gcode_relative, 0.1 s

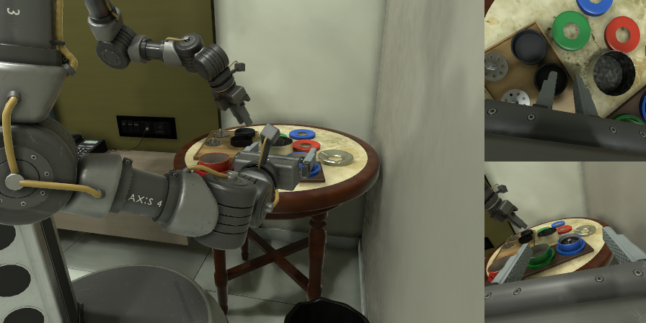R 395 -105 270, 72 69 0, 69 -72 0, 110. L 473 263 231, 48 11 -87, 23 -97 0, 27. Base. Camera 56 -697 532, 36 85 -38, 91 -40 -4

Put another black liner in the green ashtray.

T2 G91 G1 X-0.4 Y6.0 Z-0.4 A-0.3 B0.0 C0.5 S26.5
